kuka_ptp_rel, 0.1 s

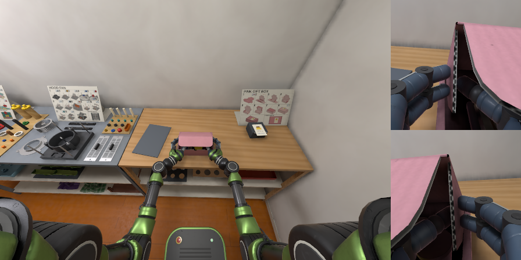R joints -3 -3 90 90 -42 -1, 652 -113 114, 99 9 -5, 9 -100 0, 0, tips 0 -6 143, 12 9 145, -12 10 145. L joints -3 -4 91 90 -43 0, 648 105 114, 99 -11 -6, -11 -99 0, 5, tips 0 9 144, 12 -14 146, -12 -13 146. Torso joints 637. Base. Head 0 48. Camera 111 0 822, 67 0 -74, 0 -100 0

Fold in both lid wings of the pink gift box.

L: PTP_REL {A1 -0.11, A2 -2.59, A3 2.42, A4 0.19, A5 0.11, A6 -0.26}
L: GRIP(25.3)
L: SET_thumb({thumb_x 0.0, thumb_y 7.9, thumb_z 0.5})
L: SET_index({index_x 0.0, index_y -8.5, index_z 0.3})
L: SET_middle({middle_x 0.0, middle_y -8.7, middle_z 0.2})
